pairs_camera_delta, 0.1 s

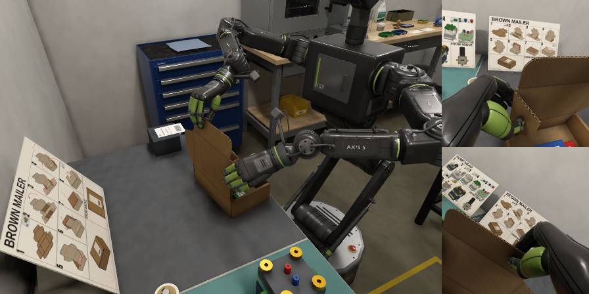R -54 -68 874, -20 95 22, -72 1 -69, 0, tips 15 41 124, 18 53 125, 4 52 126, -12 50 122, -26 52 109. L 35 72 822, -45 32 83, 79 -29 54, 23, tips 14 -31 123, 21 -67 124, 4 -71 124, -12 -70 122, -28 -72 109. Base. Camera 687, -3 -83 -56

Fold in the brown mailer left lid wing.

R: position x=+0 y=+9 z=+6 rotation rx=+0.5 ry=+0.7 rz=-0.2 thumb thumb_x=+3 thumb_y=+31 thumb_z=-15 index index_x=+1 index_y=-16 index_z=-7 middle middle_x=+1 middle_y=-9 middle_z=-5 ring ring_x=+1 ring_y=-7 ring_z=-4 little little_x=+2 little_y=-1 little_z=-1 | L: position x=-11 y=-4 z=+5 rotation rx=+0.0 ry=-0.1 rz=+0.0 grip=-23 thumb thumb_x=+4 thumb_y=-23 thumb_z=-8 index index_x=+0 index_y=+12 index_z=-3 middle middle_x=+0 middle_y=+7 middle_z=-2 ring ring_x=+0 ring_y=+4 ring_z=+0 little little_x=+0 little_y=+3 little_z=+0 | base forward=+0 left=+0 turn_left=+0.0
